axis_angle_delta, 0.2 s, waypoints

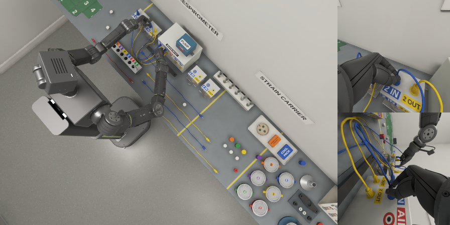R 609 36 116, 72 18 -67, -1 97 25, 0, tips 17 28 105, 15 41 105, 6 37 53, -9 36 47, -19 35 43. L 676 245 140, 50 -47 -73, -69 -72 0, 0, tips 14 -31 105, 14 -46 105, 6 -38 53, -8 -35 47, -18 -35 43. Base. Camera 220 -454 1428, 9 10 -99, 73 -68 0

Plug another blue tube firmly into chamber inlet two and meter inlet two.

right position: 0.8 0.0 0.1; rotation: 0.07 -0.88 -0.47 0.5; thumb: -0.3 1.3 -0.4; index: 0.1 -0.9 -0.4; middle: 0.0 0.0 0.0; ring: 0.0 0.0 0.0; little: 0.0 0.0 0.1
left position: 0.1 0.0 -0.2; rotation: 0.06 1.00 -0.03 0.2; gripper: 0.0; thumb: 0.0 -0.9 -0.3; index: 0.1 0.9 -0.4; middle: 0.0 0.0 0.0; ring: 0.0 0.0 0.0; little: 0.0 0.0 0.0
base: 0.0 0.0 0.0
